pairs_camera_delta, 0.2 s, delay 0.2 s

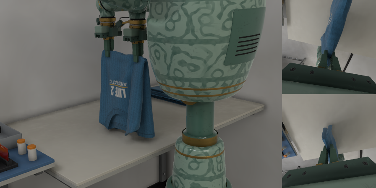R -135 -171 1644, 2 96 27, 72 -20 67, 8. L -11 -138 1515, 1 96 26, 72 -19 67, 11. Base. Camera 614, -2 -96 -27

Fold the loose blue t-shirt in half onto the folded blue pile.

R: position x=+0 y=-5 z=+1 rotation rx=+0.0 ry=+1.0 rz=+0.3 grip=-3 | L: position x=-2 y=-3 z=-1 rotation rx=+0.4 ry=+0.6 rz=-0.4 grip=-6 | base forward=+0 left=+0 turn_left=+0.0
